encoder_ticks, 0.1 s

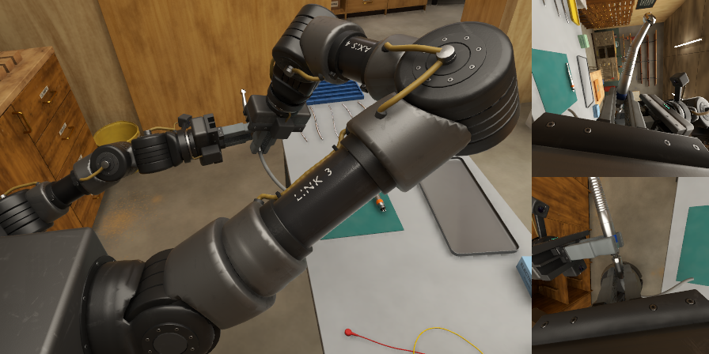R joints -12 122 22 119 -48 35 -44, 448 -378 1082, 23 39 -89, 26 -91 -33, 13. L joints 65 -16 -65 78 -18 -13 -50, 494 -366 1092, 18 -98 1, -32 -5 95, 15. Torso joints 660. Camera -182 -376 1542, 76 -1 -65, -8 -99 -8
1907,3435,2296,3397,1502,2447,1544,13,2784,1867,1310,2931,1839,1896,1473,15,660

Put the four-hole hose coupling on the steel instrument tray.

1907,3434,2298,3396,1506,2440,1546,0,2776,1865,1303,2947,1837,1888,1473,0,660
